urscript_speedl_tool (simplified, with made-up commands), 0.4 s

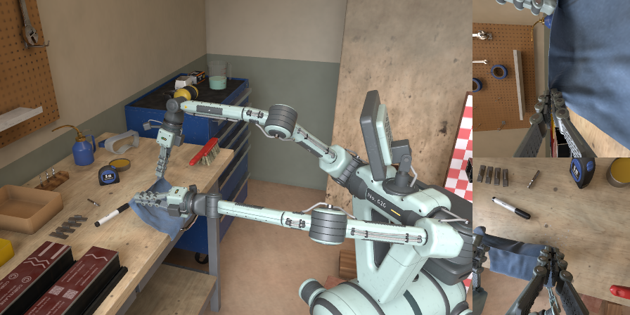R -258 670 1253, -29 96 -4, 30 13 95, 2. L -296 681 1098, -94 9 32, 16 97 18, 1. Camera 926, 0 44 90, 100 0 0

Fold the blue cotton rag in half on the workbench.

right: speedl(in_tool([-0.003, 0.008, 0.052, 0.01, 0.09, 0.01]), a=5)
right: rq_move(254)
left: speedl(in_tool([-0.010, 0.049, 0.017, 0.00, 0.00, 0.00]), a=5)
left: rq_move(255)
